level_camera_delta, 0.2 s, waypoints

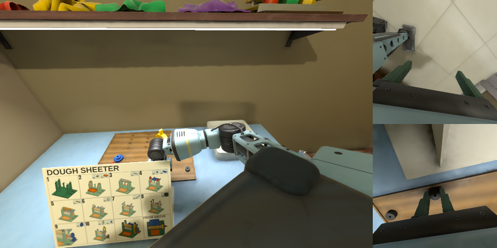R -124 601 359, 0 100 0, -100 0 -9, 25. L -258 1029 -283, 1 100 0, -83 0 -55, 110. Base. Camera 1446, 0 59 81, 100 0 0

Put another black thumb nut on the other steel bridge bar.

R500500500500500500492 B500500500
